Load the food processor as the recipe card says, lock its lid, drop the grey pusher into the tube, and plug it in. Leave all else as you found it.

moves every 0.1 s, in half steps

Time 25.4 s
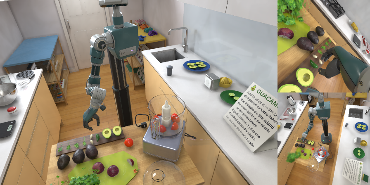C534 R416694450512599506412514454031t514524624i523570626m506571626r490540566l479539559e401676529

R500498504500512500500
hold
hold
R500528502500512500500
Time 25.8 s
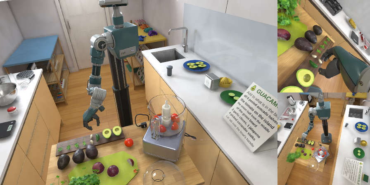C534 R416693450513599505410514459031t514524624i523570626m506571626r490540566l479539559e403676529

R500558500500524500500
R502574502500522500500
R502570502500514500500
R500558504e503504512
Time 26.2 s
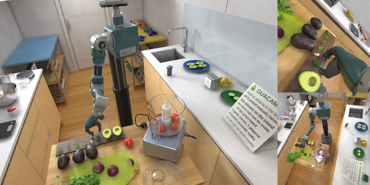C534 R416708449514599504405514472031t514524624i523570626m506571626r490540566l479539559e408678532

R498540504
R498522502
R502508502
hold
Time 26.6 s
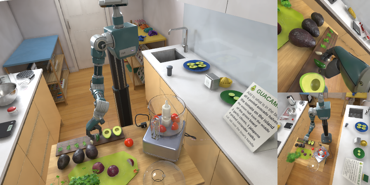C534 R415714449514599504405514473031t514524624i523570626m506571626r490540566l479539559e408678533

hold
hold
hold
R500498502e471492489
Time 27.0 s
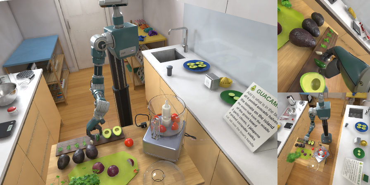C534 R416714449514599504405514473031t514524624i523570626m506571626r490540566l479539559e408678533

Re445482481
Re437476475
R500498502e439474473
Re440470471
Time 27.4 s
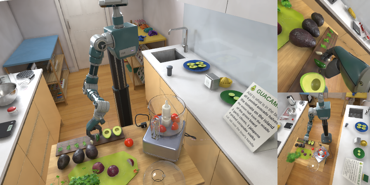C534 R415714449513599504405514473031t514524624i523570626m506571626r490540566l479539559e396674529

Re453472474
hold
hold
hold
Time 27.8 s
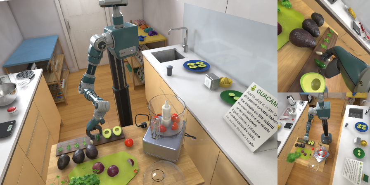C534 R415714449513599504405514473031t514524624i523570626m506571626r490540566l479539559e390670526

hold
hold
Rt501506500i500494500m500494500
Rm500489500
Ri500493500m500494500
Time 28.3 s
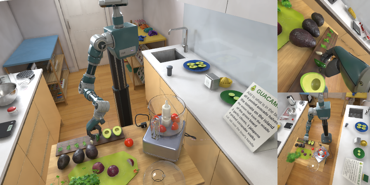C534 R415714449514599504405514473020t515529624i523565626m506563626r490540566l479539559e390671526

Rt500504500i500494499m500495499
Rt500503500
Rt500504500i500498500
Rt500501500i500499500
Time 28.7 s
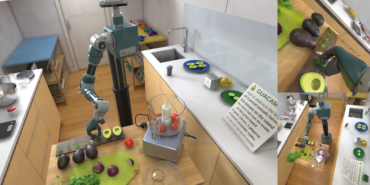C534 R415714449514599504405514473013t515532624i523560625m506560625r490540566l479539559e390671526

Rt500506498i500497499m500497499r500500499l500500499
Rr500500497l500500497
Rt500505498i500497499m500496499
R502486502t500503499r500500497l500500497
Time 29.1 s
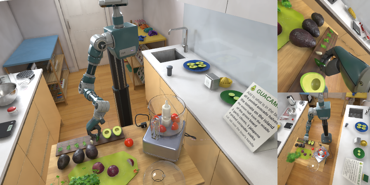C534 R415713449514599504405514473006t515536623i524556624m506559625r490540563l479539557e390670526

R506458500r500501498l500501498
R510442498498498500500t500502499r500501498
R514452497t500503500i499499500m500499500r500501498l500501499e497492476
R512472497500496502500t500494502i500504501m500503501r500499505l500499504
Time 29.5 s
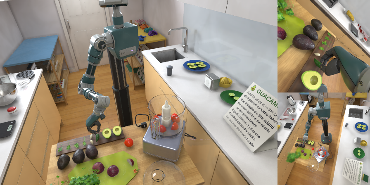C534 R418704448513599504405514472002t516539622i523556624m506556624r490541560l478541555e390670523

R508488500t500499501i500501501m500501501r500499505
R504496502t499496501i501503501m500503501l501499503
Rl501500501
Ri500502500m500502500r500500501
R500482502500494500500t500493501i500507500m500507500e488490493
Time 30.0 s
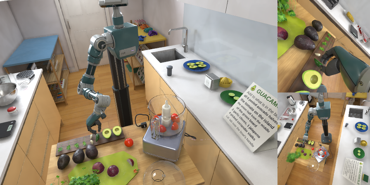C534 R418703448513599504405513471010t515534624i524559625m506559625r491540566l479539559e390669521

R502456500498486502500t500489500i500511500m500511500e444456467
R500450500498472502500t500490500e420436460
R498462502498454504500e427442482
R498478504496444504500e438454503
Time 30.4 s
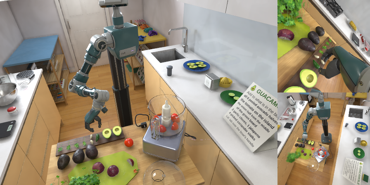C534 R418695448510599505411511457030t515524624i524569625m506570625r491540566l479539559e377659516

R500488504496440504500e440454511
R500494502496438504500e441452515
R500498502494438504500
R500498502494440502500
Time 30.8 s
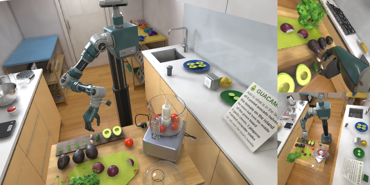C534 R417694448503600505443506418032t515523624i524570625m506570625r491540566l479539559e365649519

R498498502494440502500
R498498502492438502500e445432517
R498498504492438500500
R498498504492440500500
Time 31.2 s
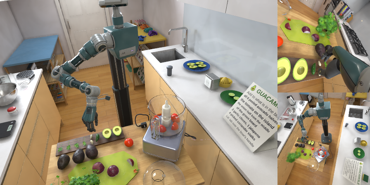C534 R417694448500600502480502402032t515523624i524570625m506570625r491540566l479539559e354636522

R498498504492440500500
R498498502494440500500
R496498502494440498500
R496500502494440496500e480442503
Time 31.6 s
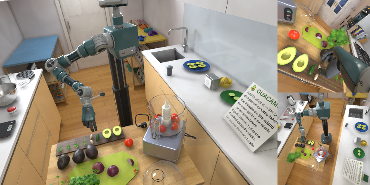C534 R417693448500600497530497405032t515523624i524570625m506570625r491540566l479539559e347622524

R498500502494438496500e486454501
R498498502494444496500e494462492
R498498500494452496500e495458484
R498498502496456498500e499462478
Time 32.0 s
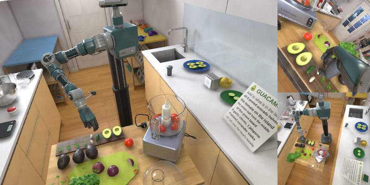C534 R416693448505600495566493425032t515523624i524570625m506570625r491540566l479539559e345613523

R498500500498458498500e503484482
R500500502498460498500e504516498
R502500504498460496500e507546512
R502500506498456496500
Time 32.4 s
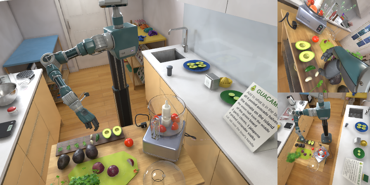C534 R415694448508600495585490448032t515523624i524570625m506570625r491540566l479539559e346615522

R502500504498452496500
R502500504498456496500
R502498502500468496500
R502498502500482498500
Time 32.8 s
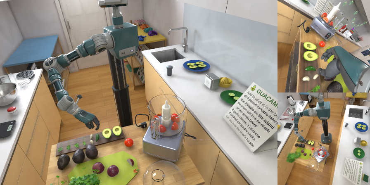C534 R416693448513599497596487475032t515523624i524570625m506570625r491540566l479539559e348621520

hold
R500500504500498500500
hold
hold
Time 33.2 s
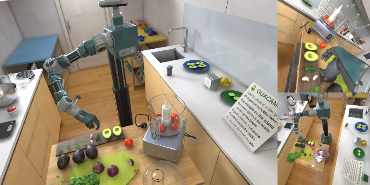C534 R415694448514599497597486479032t515523624i524570625m506570625r491540566l479539559e349622519

hold
R501528514500492500500
R499556524500484500500
R499570522500484500500
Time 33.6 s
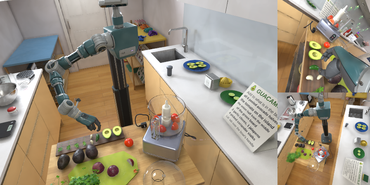C534 R415701451514599498598486486032t515523624i524570625m506570625r491540566l479539559e350625520

R499570514500488500500
R502560510
R502542506
R502522504e508514498
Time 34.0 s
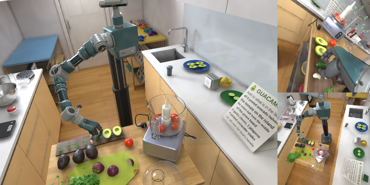C534 R415713452514599499598486489032t515523624i524570625m506570625r491540566l479539559e354634520

R500508502
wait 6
R502498502
hold
hold
hold
Rt500505500i500495500m500495500
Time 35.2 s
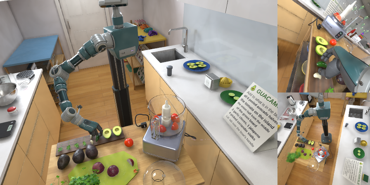C534 R415713452514599499598486489032t515523624i524570625m506570625r491540566l479539559e354635519

Rt500511500i500489500m500489500
Rt501503500i500499500m500499500
Rt501507499i499498499m500498499r499500498l500500499
Rt501507498i499497499m500497498r500500497l500500497
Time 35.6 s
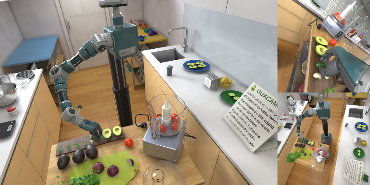C534 R415713452514599499598486489020t515530624i524565625m506565625r490540566l479539559e354635519

Rt501509498i500495499m500494499r500500497
Rt499499501i501498501m500497501r500500502l500500502
Rt499495502i500503501m500502501
R500500502t500499500i500501500m500501500r500500501l500500501
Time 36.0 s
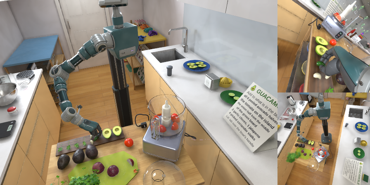C534 R415713452514599499598486489011t515535623i524561625m506561625r490540565l479539558e354635519

Rt500503499i499499499m500500499r500501498l500500498
Rt500506498i500496499m500497499r500500497
Rt500504499r500500497l500500497
Rr500500497
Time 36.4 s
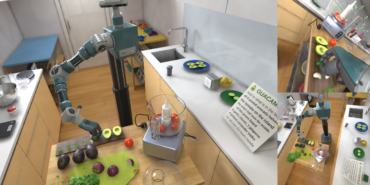C534 R415713451514599499598486489009t515536623i523560625m506561624r490540563l479539557e354635519

Rl500501498
Rr500501498
hold
R502484502
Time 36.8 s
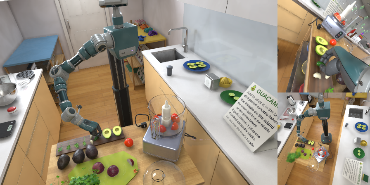C534 R415713452514599499598486489008t515537623i524559624m506560624r490541560l478540555e354635519

R506456500498498500500
R524426493498494500500t500502500m500499500
R547410484496486502500t500503500i500499500m500498500l501500499e496452460
R555422479496484502500t500495502i500503501m500502501r500499506l501499505
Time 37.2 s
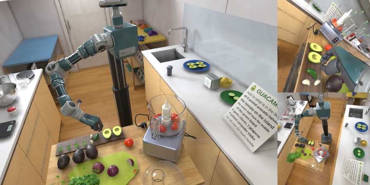C534 R421698449513599497599487497003t516540623i523558624m506558624r490541560l479540555e352627515

R533460488t500499500i500500501m500500501r500499505l501499504
Rt499495501i500500501m500501501r500500505l500499504
Rt500502500i500499500m500499500r500500501l500500501
Rt500496501i500502500m500502500r500500501l500500501
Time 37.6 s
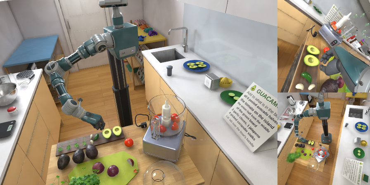C534 R424695448513599498599487498007t515537624i523559625m506559625r490540566l479539559e353624512

R498498504500508502500t500491501i500508500m500508500
R492498506500518506500t500486500i500511500m500511500
R482498509502528510500t500490500
R479498511502536510500
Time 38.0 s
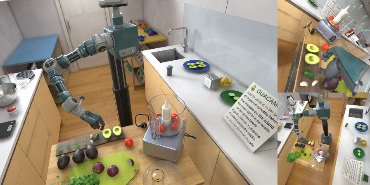C534 R422695448509600497599491486030t515525624i524569625m506569625r490540566l479539560e351620513

R478498509502538510500
R480498509504536510500
R484498507504528508500
R490498506502520506500
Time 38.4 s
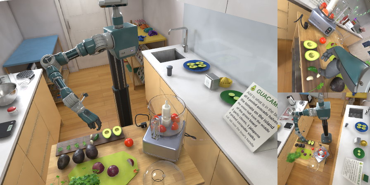C534 R417695450501600499592499460032t515523624i524571625m506570625r490540566l479539560e348614517

R494498504500512504500e497506512
R498498504500506502500
Re500514508
hold
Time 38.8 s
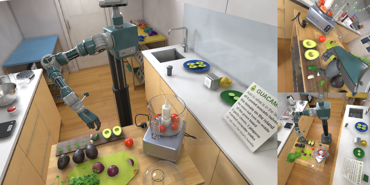C534 R416695450500600500590500456032t515523624i524571625m506570625r490540566l479539560e347615519

hold
hold
hold
R500528508
R499558512500498500500
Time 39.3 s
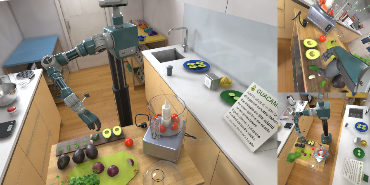C534 R416700451500600500590500457032t515523624i524571625m506570625r490540566l479539560e347616518

R499574512
R498572508
R500558506
R502540504
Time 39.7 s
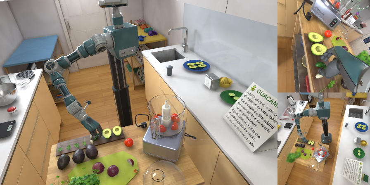C534 R415713452500600500590500457032t515523624i524571625m506570625r490540566l479539560e350623517

R504522504
R502508504
hold
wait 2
Rt500505500i500495500m500495500
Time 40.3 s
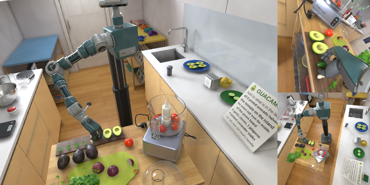C534 R415715452500600500590500457032t515523624i524571625m506570625r490540566l479539560e351626518

Rt500511500i500489500m500490500
Rt500503500i500499500m500499500
Rt500507498i500498499m500498499r500500498l500500498
Rt501510497i499498499m500497498r500500497
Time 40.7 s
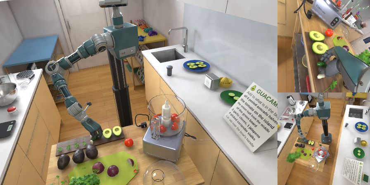C534 R415715452500600500590500457020t515530624i524565625m506566625r490540566l479539559e351626518

Rt501512497i499494499m500494498l501500497
Rr500500497
Rt500507498i500495499m499495499r500500497l501501497
R504484502t500508498m499494499
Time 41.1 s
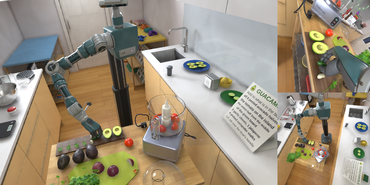C534 R415715452500600500590500457014t516534623i523563625m506564624r491540562l479539556e351626518

R506458504500502500500i500495499r499500497l500500498e490460491
R516432505500510500500t500509497l500500498
R541418512500520500500t500510497i499495499m500494498r500501497l500500498e486442493
R563416521500528498500e489496523
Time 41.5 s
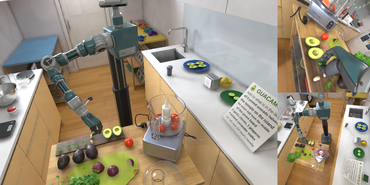C534 R419703453500600500587500451013t515534623i524562625m506563625r490540559l479540553e348615515

R573422524500536500500r500501498l500501498e498552540
R579428522500542500500e511570527
R589430522500546500500
R595428521500548498500r499501499l500501499
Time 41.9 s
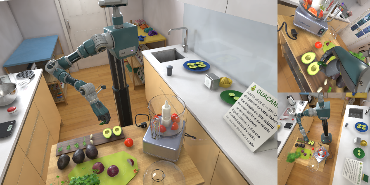C534 R436687458499600500569500428013t515534623i523562625m506563625r490541557l478541551e351627520

R593428521500546498500e554566453
R587430522502544498500e571568440
R585432522502544500500
R587432524500544500500
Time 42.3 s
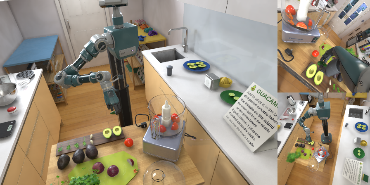C534 R454673462500600500541500409013t515534623i523562625m506563625r490542556l478542551e367644508

R583434524500540500500
R563448521500530500500
R543464516502522500500
R531474512502516500500e560504467
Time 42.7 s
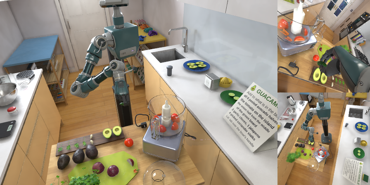C534 R468662466501600500518500402013t515534623i523562625m506563625r490542556l478542551e392656497

R535472512500514500500e539464442
R537472512500514500500e516406409
R535472510500514500500e507374404
R533474510502516500500e520368415
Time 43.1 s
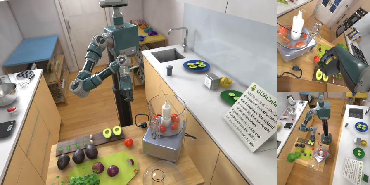C534 R475656467500600499507499400013t515534623i523562625m506563625r490542556l478542551e398640480

R537470514502516500500e534374428
R539468516502516500500e543384442
R539468514502518500500e548396456
R537468514502518500500e555406469
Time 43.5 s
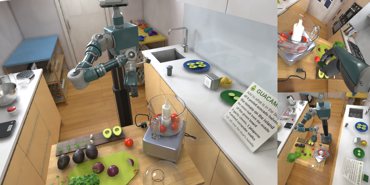C534 R482650469500600500494500400013t515534623i523562625m506563625r490542556l478542551e408615467

R553456517500518500500e575396474
R577436524500518500500e603384481
R597428519500516500500e612374498
R606432507502510500500e603378515
